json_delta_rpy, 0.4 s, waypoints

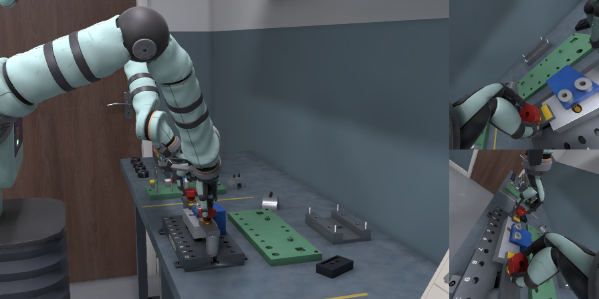R 483 -85 115, -1 0 -100, 47 88 0, 19, tips 12 16 104, 12 59 105, 5 36 57. L 483 89 116, 0 1 -100, -97 -23 0, 19, tips 14 -17 104, 13 -60 105, 6 -36 58. Base. Camera 204 -1237 500, 26 94 -20, 96 -27 -1

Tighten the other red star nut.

{"right": {"position": {"x": 0.1, "y": 0.9, "z": 0.5}, "rotation": {"roll": -0.3, "pitch": -0.5, "yaw": -37.9}, "grip": 0.04, "thumb": {"thumb_x": 2.6, "thumb_y": 13.4, "thumb_z": -2.5}, "index": {"index_x": 1.5, "index_y": -11.9, "index_z": -2.8}, "middle": {"middle_x": 0.0, "middle_y": 0.0, "middle_z": -2.5}}, "left": {"position": {"x": 0.4, "y": 0.3, "z": 0.6}, "rotation": {"roll": -0.4, "pitch": 0.1, "yaw": -38.2}, "grip": 0.05, "thumb": {"thumb_x": -0.1, "thumb_y": -13.6, "thumb_z": -2.7}, "index": {"index_x": 1.3, "index_y": 12.5, "index_z": -3.4}, "middle": {"middle_x": 0.0, "middle_y": 0.0, "middle_z": -3.2}}, "base": {"forward": -0.1, "left": -0.1, "turn_left": 0.0}}
